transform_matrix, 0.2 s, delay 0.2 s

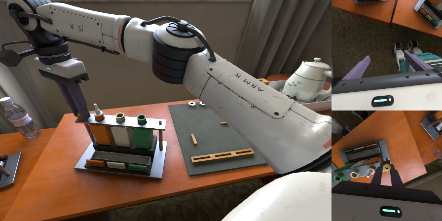R 579 -26 155, 0 0 -100, 88 47 0, 26. L 281 301 366, 0 0 -100, 0 -100 0, 128. Base. Head -34 37. Camera 142 -48 432, 66 -44 -61, -56 -83 0
right matrix: -0.468 0.884 0.002 0.579 0.884 0.468 -0.003 -0.026 -0.004 0.001 -1.000 0.155; gripper: 0.026
left matrix: 1.000 0.002 0.001 0.281 0.002 -1.000 -0.002 0.301 0.001 0.002 -1.000 0.366; gripper: 0.128
base: 0.000 0.000 0.000
head: -0.593 0.652

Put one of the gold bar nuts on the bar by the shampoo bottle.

right matrix: 0.436 0.900 -0.008 0.578 0.900 -0.436 -0.010 -0.027 -0.012 -0.003 -1.000 0.155; gripper: 0.000
left matrix: 1.000 0.002 0.002 0.280 0.002 -1.000 -0.002 0.301 0.002 0.002 -1.000 0.366
head: -0.592 0.652
